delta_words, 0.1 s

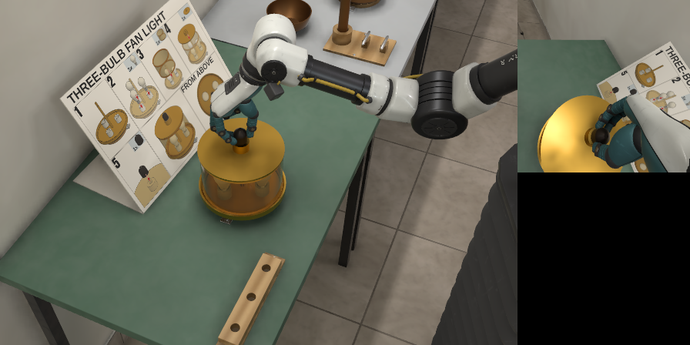R -46 931 928, 17 98 2, -98 18 -12, 19, tips 14 29 124, 24 62 125, 6 64 125, -10 41 57, -21 41 52. Base. Camera 1115, -1 75 66, 100 1 0

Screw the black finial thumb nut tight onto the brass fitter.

R left 2 up 1 away 1 cw 30 close 15t503529489i498488495m500488495r499501500l500501499 B500500500
